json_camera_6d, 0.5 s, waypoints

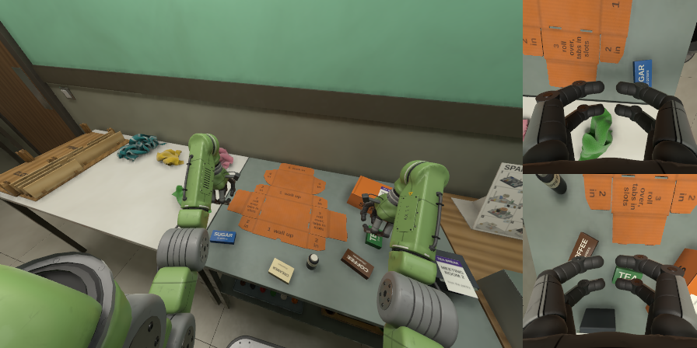R 382 185 639, -17 71 69, 23 -65 73, 14, tips 18 -15 130, 18 15 130, -18 15 130, -18 -15 130. L -141 101 732, 17 76 63, -24 65 -72, 14, tips 18 15 130, 18 -15 131, -18 -15 131, -18 15 131. Base. Head 14 42. Camera 711, 0 -74 -67
{"right": {"position": [0.382, 0.185, 0.639], "rotation": [-0.958, -0.282, 0.059, 0.235, -0.647, 0.725], "gripper": 0.014, "thumb": [0.018, -0.015, 0.130], "index": [0.018, 0.015, 0.130], "middle": [-0.018, 0.015, 0.130], "ring": [-0.018, -0.015, 0.130]}, "left": {"position": [-0.141, 0.101, 0.732], "rotation": [0.956, 0.022, -0.291, -0.236, 0.648, -0.724], "gripper": 0.014, "thumb": [0.018, 0.015, 0.130], "index": [0.018, -0.015, 0.131], "middle": [-0.018, -0.015, 0.131], "ring": [-0.018, 0.015, 0.131]}, "base": [0.000, 0.000, 0.000], "head": [0.236, 0.727]}

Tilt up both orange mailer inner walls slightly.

{"right": {"position": [0.382, 0.186, 0.638], "rotation": [-0.958, -0.282, 0.058, 0.235, -0.648, 0.725], "gripper": 0.014, "thumb": [0.018, -0.015, 0.130], "index": [0.018, 0.015, 0.130], "middle": [-0.018, 0.015, 0.130], "ring": [-0.018, -0.015, 0.130]}, "left": {"position": [-0.141, 0.102, 0.731], "rotation": [0.957, 0.022, -0.290, -0.234, 0.651, -0.722], "gripper": 0.014, "thumb": [0.018, 0.014, 0.130], "index": [0.018, -0.015, 0.131], "middle": [-0.018, -0.015, 0.131], "ring": [-0.018, 0.015, 0.131]}, "base": [0.078, 0.054, -0.062], "head": [0.236, 0.727]}
